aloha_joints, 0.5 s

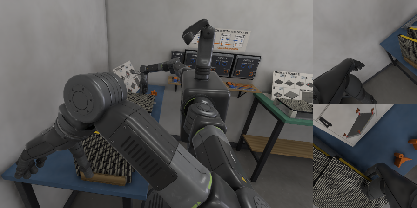R joints 100 74 -121 51 -52 85 -123, 398 -560 94, -4 87 -49, 1 -49 -87, 10, tips 14 39 122, 23 64 126, 5 64 128, -10 43 56, -22 42 51. L joints 99 98 -59 112 -87 87 -164, 354 472 350, 0 0 -100, -100 0 0, 96, tips 15 12 123, 21 -106 124, 4 -106 125, -13 -107 122, -28 -104 102. Torso joints 253. Base. Camera 139 706 651, 8 -89 -44, -99 -13 7
[1.720, 1.703, -1.029, 1.959, -1.515, 1.522, -2.867, 1.00, 0.015, 0.012, 0.123, 0.021, -0.106, 0.124, 0.004, -0.106, 0.125, -0.013, -0.107, 0.122, -0.028, -0.104, 0.102, 1.748, 1.285, -2.115, 0.884, -0.901, 1.475, -2.145, 0.10, 0.014, 0.039, 0.122, 0.023, 0.064, 0.126, 0.005, 0.064, 0.128, -0.010, 0.043, 0.056, -0.022, 0.042, 0.051, 0.253, 0.000, 0.000, 0.000]

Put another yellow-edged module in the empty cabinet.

[1.720, 1.703, -1.029, 1.959, -1.515, 1.521, -2.867, 1.00, 0.015, 0.012, 0.123, 0.021, -0.106, 0.124, 0.004, -0.106, 0.125, -0.013, -0.107, 0.122, -0.028, -0.104, 0.102, 1.792, 1.335, -2.132, 1.045, -1.043, 1.353, -2.019, 0.21, 0.014, 0.031, 0.123, 0.023, 0.069, 0.126, 0.003, 0.069, 0.127, -0.010, 0.043, 0.056, -0.022, 0.042, 0.051, 0.253, 0.000, 0.000, 0.000]
